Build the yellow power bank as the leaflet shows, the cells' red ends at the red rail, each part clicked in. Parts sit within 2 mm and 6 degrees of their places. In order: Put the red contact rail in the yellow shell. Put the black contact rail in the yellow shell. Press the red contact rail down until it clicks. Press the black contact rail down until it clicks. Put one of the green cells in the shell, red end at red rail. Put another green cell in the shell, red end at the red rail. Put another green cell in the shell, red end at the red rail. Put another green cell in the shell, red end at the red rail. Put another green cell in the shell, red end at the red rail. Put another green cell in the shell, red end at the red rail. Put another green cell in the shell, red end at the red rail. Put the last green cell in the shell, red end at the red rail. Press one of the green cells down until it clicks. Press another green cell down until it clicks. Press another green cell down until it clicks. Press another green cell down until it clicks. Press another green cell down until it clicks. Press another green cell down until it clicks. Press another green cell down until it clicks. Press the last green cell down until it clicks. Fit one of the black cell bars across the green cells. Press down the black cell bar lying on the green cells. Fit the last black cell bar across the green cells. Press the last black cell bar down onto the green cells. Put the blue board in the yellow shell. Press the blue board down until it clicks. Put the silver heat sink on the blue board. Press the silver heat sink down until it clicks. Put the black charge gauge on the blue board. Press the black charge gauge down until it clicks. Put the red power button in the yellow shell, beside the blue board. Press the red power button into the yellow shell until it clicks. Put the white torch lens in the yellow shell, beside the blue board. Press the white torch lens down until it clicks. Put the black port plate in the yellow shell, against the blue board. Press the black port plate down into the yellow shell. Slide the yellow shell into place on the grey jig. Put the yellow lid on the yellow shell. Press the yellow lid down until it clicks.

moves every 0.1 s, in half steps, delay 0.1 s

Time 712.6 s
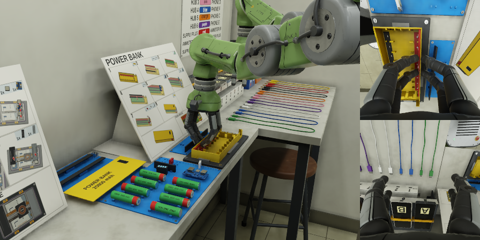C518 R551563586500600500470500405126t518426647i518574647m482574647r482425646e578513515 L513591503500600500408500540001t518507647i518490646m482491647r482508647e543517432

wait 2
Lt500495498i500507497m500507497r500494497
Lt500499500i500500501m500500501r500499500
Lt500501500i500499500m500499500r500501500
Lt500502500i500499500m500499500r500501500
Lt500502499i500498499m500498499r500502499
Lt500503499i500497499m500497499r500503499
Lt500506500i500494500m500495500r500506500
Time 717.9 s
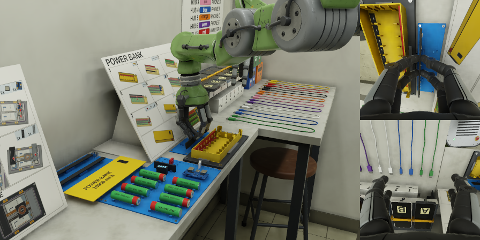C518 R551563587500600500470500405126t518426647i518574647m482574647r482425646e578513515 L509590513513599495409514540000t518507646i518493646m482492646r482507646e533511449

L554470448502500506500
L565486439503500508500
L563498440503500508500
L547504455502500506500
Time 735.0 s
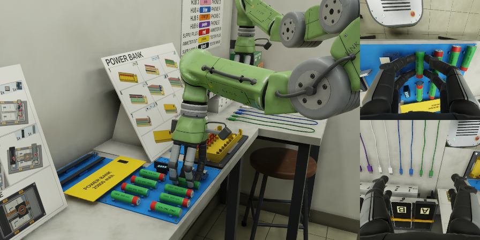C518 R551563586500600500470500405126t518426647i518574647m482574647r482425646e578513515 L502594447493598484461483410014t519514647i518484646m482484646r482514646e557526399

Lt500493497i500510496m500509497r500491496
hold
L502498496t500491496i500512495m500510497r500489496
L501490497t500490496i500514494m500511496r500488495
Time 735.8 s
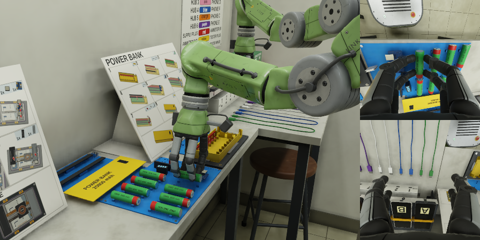C518 R551563586500600500470500405126t518426647i518574647m482574647r482425646e578513515 L503590448493598484461483410012t519513646i518485646m482485646r482513646e557525399

L526472577492500503500
L535488597491500504500
L539498606489500505500
L538504605488500504500
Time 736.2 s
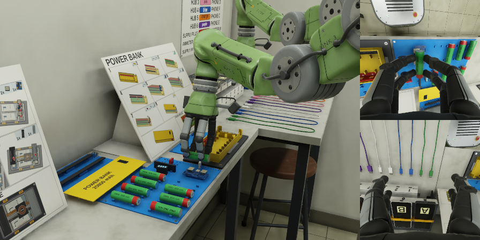C518 R551563586500600500470500405126t518426647i518574647m482574647r482425646e578513515 L509585466490597477462475411012t519513646i518485646m482485646r482513646e552523409

L533506594492500503500
L528506576495500503500
L519504545
L511502524500500500500
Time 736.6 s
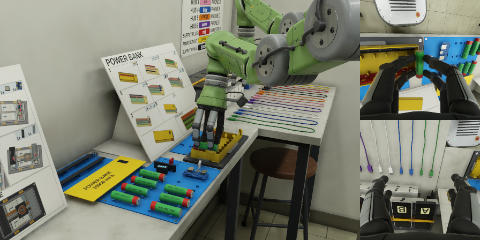C518 R551563587500600500470500405126t518426647i518574647m482574647r482425646e578513515 L515586485487594470463467413012t519513646i518485646m482485646r482513646e548521429

hold
hold
hold
hold
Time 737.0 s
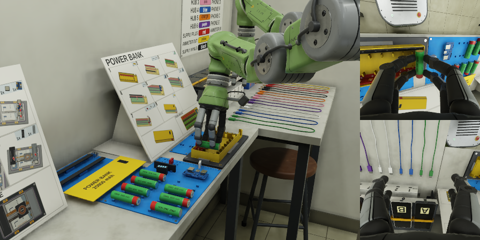C518 R551563586500600500470500405126t518426647i518574647m482574647r482425646e578513515 L516586486487594470462467413012t519513646i518485646m482485646r482513646e547521432

hold
L501502497
L499504496500498500500
L499508496
L501512497
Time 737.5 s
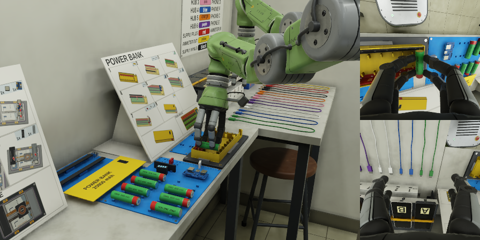C518 R551563586500600500470500405126t518426647i518574647m482574647r482425646e578513515 L516587486487594470463467413012t519513646i518485646m482485646r482513646e547521432

L501514497
L502512499
hold
hold
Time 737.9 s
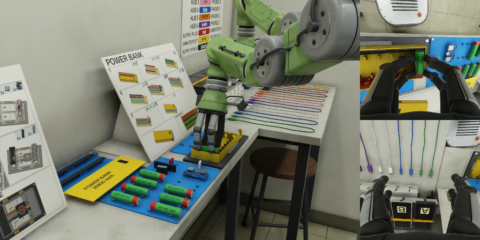C518 R551563586500600500470500405126t518426647i518574647m482574647r482425646e578513515 L516589486487594470463467413012t519513646i518485646m482485646r482514646e547522432

hold
Lt500495498i500509497m500507498r500492497
Lt500499500i500501500m500501500r500500501
Lt500501500i500499500m500499500r500501500
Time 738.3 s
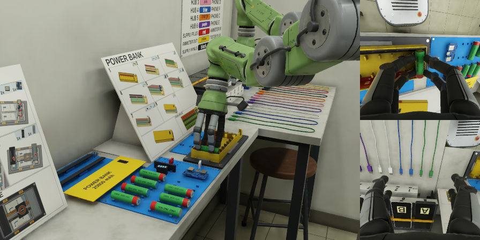C518 R551563586500600500470500405126t518426647i518574647m482574647r482425646e578513515 L516589486487594470463467413013t519514646i518485646m482486646r482514646e547522432

Lt500501500i500498500m500499500r500502500
Lt500501500m500499500
hold
L499500496m500500499r500502501
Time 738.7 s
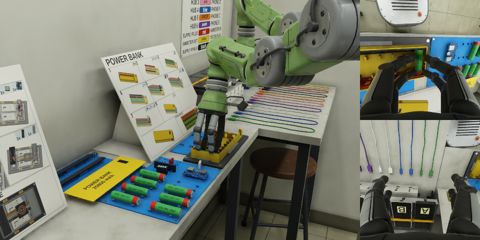C518 R551563586500600500470500405126t518426647i518574647m482574647r482425646e578513515 L516590486487594470463467413017t519515647i518483647m482484646r482515645e547522432

L499494496
L500486493501508497500
L498474487500522493500t500502500m500500501
L493472473500542486500t500504500i500499500m500497501r500502500
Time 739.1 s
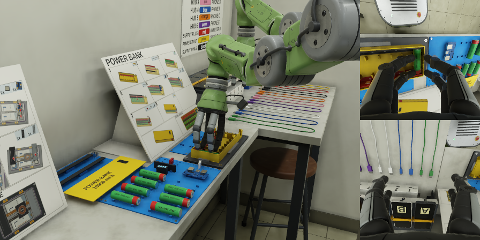C518 R551563586500600500470500405126t518426647i518574647m482574647r482425646e578513515 L515588486487595470461467414017t519515647i518482647m482484645r482517646e547522431

L489476459500564478500i500498500
L486486449499582474500
L483492444498594472500r500501500
L484496441498600472500
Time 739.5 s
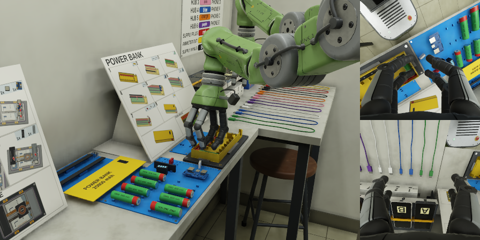C518 R551563586500600500470500405126t518426647i518574647m482574647r482425646e578513515 L513584478489596476424476440022t519519647i518481647m482481646r482519646e548520422

L484498441499604474500
L484502441499604477500
L484502441500604478500e518500451
L482502439501604480500e520502452
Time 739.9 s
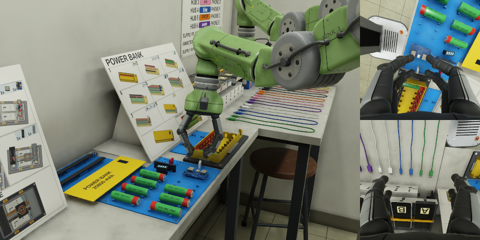C518 R551563586500600500470500405126t518426647i518574647m482574647r482425646e578513515 L509584465493598483402496519023t519519647i518480647m482481646r482519646e551518410

L482502439504606481500e523506455
L482504439503606483500e525508459
L485506440505606487500e527508465
L484506441506606488500e527504469
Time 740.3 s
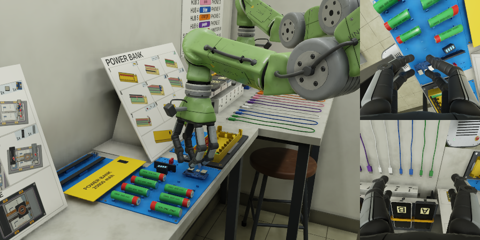C518 R551563586500600500470500405126t518426647i518574647m482574647r482425646e578514515 L506584454496599490436505577023t519519647i518480647m482481646r482519646e556519400

L484506441506606491500e526502477
L483506444505598494500e525506483
Re500492500 L486504451507586495500e519510489
L489504464505564497500e514510495
